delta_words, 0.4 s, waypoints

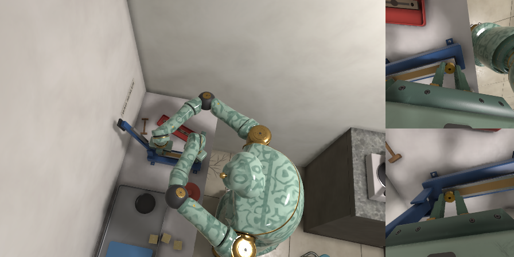R -129 1407 563, -5 100 2, 98 6 -21, 23. L 44 1406 528, 0 100 0, 76 0 -65, 23. Base. Camera 1494, 2 90 44, 100 -2 0

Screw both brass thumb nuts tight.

R left 1 tipnear 3 cw 49 tipleft 1 close 23 L down 1 cw 50 close 23 B500500500
